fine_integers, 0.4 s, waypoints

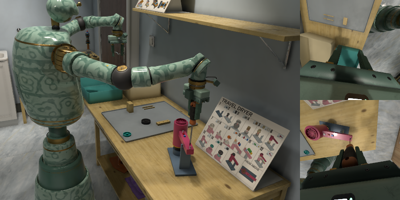R 463 -616 320, 0 0 -100, 5 -100 0, 33. L 445 224 391, 0 -1 -100, -100 -1 0, 50. Base. Camera -168 -1437 792, 43 82 -38, 89 -45 3
46325,-61644,31954,-31370,-751,-16,3270,44493,22359,39080,22242,-22073,83,5026,0,0,0

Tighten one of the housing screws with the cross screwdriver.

46083,-61298,31925,-27466,-15172,12,2281,44508,22386,39073,22241,-22074,84,5026,-6,6,-4
